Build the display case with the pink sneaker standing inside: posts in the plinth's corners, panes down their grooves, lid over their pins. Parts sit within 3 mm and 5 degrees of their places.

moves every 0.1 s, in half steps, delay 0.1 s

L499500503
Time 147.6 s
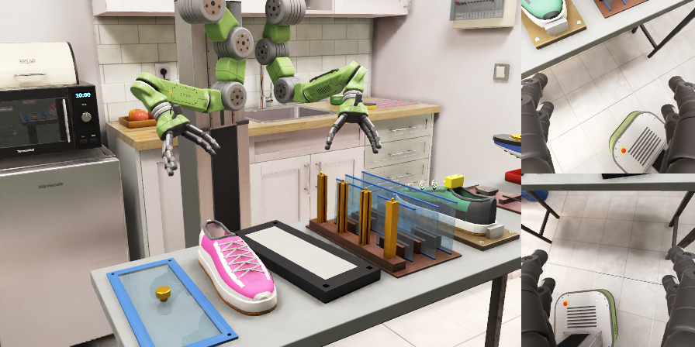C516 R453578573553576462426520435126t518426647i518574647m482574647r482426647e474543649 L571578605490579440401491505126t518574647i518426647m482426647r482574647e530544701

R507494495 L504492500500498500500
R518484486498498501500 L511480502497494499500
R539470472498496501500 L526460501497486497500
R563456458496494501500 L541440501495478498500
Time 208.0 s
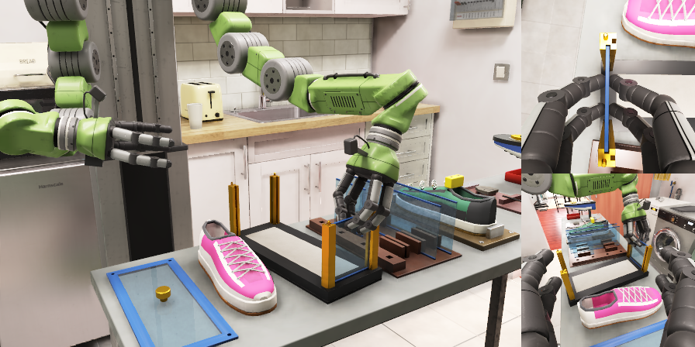C516 R455545464597520517517500402118t518432648i518566649m482566649r482434649e389547529 L540580450462588471442501582001t519507646i518490647m482491646r482508646e516521528

R522514474498530516500t500499499i500501499m500501499r500499499 L499474503t500502499i500498499m500498499r500502499
R523514472499530515500t500507501i500490501m500490501r500510501 L499456503500496500500t500510500i500491500m500491500r500509500
R523514472500530517500t500491497i500515496m500515496r500485496 L500446504500490500500t500515501i500486501m500485501r500515501
R523514472500532517500e497504508 L501448508500480500500t500513501r500514501
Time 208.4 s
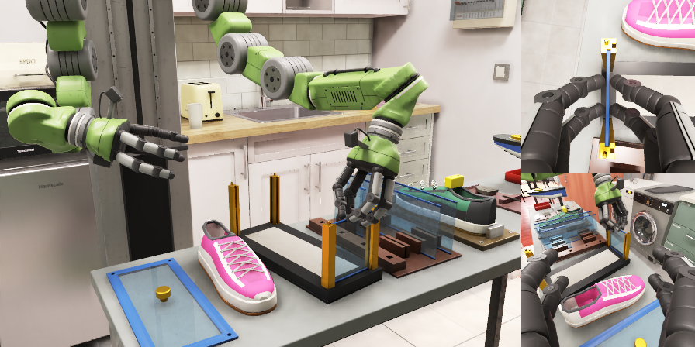C516 R461549458595531498497501400105t518437649i518558650m482558650r482442650e388547533 L540576450462588471441501581008t519511646i518487646m482488645r482511645e515520529

R523512472500532517500e496504506 L501458515501472502500
R523514472502532516500e497502499 L503470518501466502500t500503500i500497500
R525512471504530516500e500498494 L505476518500462500500e483522528
R525514471504530516500e502500489 L506484521502462499500e481526529
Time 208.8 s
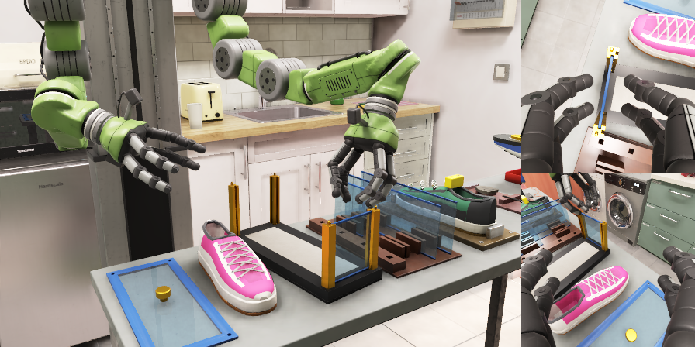C516 R466552450588542478475500403121t518431646i518569647m482569647r482431647e388548535 L541567452468588464427501569033t519524647i518476647m482475646r482525646e512522534

R525514471505532518500 L508488525501462502500e482526531
R525514471506532517500 L512494530501462502500
R525514471508530514500 L512496532501462502500
R525514471508530514500 L510496532501462502500
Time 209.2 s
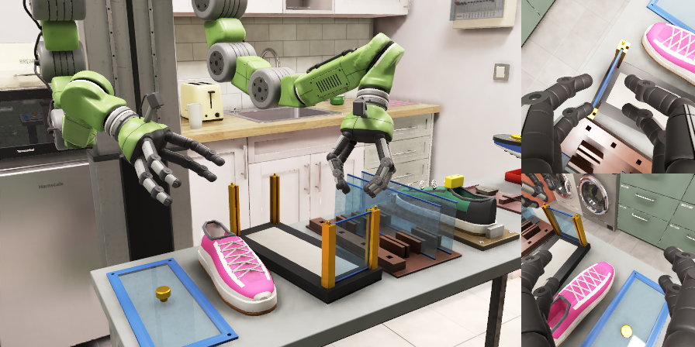C516 R471556443575554462455500411122t518431646i518569647m482569647r482431647e389547532 L543564457478588457411500545034t519525647i518475647m482475646r482525646e508528541

R527514470508530514500 L510496531500462500500
R527512470510530513500 L510498531502462499500
R525514471511530513500 L512498530500462500500
R524512469511530513500 L512500530501462502500
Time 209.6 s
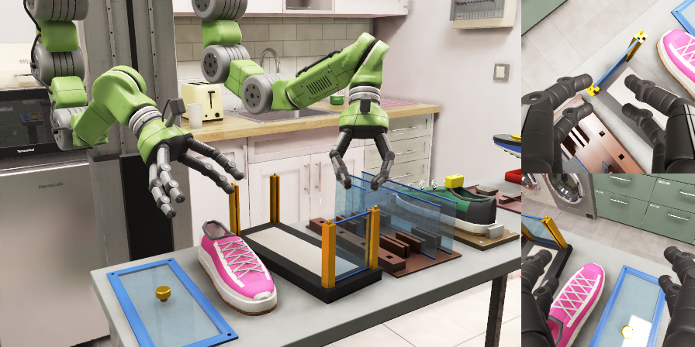C516 R476560436560563451437500422122t518431646i518569647m482569647r482431647e394546525 L546564463491588453402499519034t519525647i518475647m482475646r482525646e503532547

R524512469511530513500 L510504531501462502500
R527514470511530511500 L510504531500462500500
R525514471513530510500 L510506531500462500500
R523512472513528510500 L512504530500462500500
